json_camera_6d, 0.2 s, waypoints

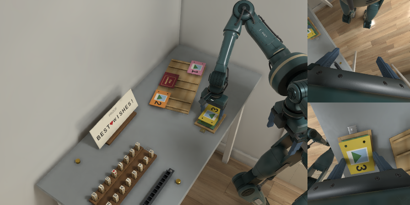R 266 49 1485, 1 70 72, -83 -39 39, 79. L 415 113 1049, 0 69 72, 32 68 -66, 110. Base. Camera 1155, 0 -69 -72
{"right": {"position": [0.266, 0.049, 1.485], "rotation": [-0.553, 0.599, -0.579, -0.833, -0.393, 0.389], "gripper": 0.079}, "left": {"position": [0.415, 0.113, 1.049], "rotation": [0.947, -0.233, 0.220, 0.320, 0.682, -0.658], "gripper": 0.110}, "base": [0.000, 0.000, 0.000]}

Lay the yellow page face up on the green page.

{"right": {"position": [0.267, 0.049, 1.486], "rotation": [-0.556, 0.597, -0.578, -0.831, -0.395, 0.392], "gripper": 0.074}, "left": {"position": [0.415, 0.113, 1.049], "rotation": [0.947, -0.233, 0.220, 0.320, 0.682, -0.658], "gripper": 0.110}, "base": [0.000, 0.000, 0.000]}
